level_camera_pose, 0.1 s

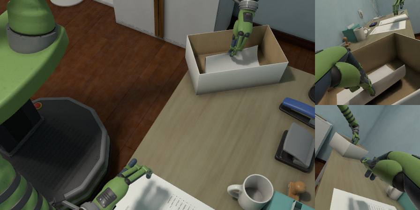R -77 828 293, 40 84 37, 61 -55 57, 0, tips 54 104 113, 23 92 144, 6 92 144. L 259 838 809, -23 95 -22, -5 22 98, 0, tips 16 -36 146, 14 -51 145, 7 -35 70. Camera 909, -1 82 57, 100 2 0
R481707323540584537561445557000t500500500i500500500m500500500 L565709452477595478495522598000t500500500i500500500m500500500

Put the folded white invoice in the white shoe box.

Rm500499500 L565710452477595479495521598000t499489499i502512495m501499497
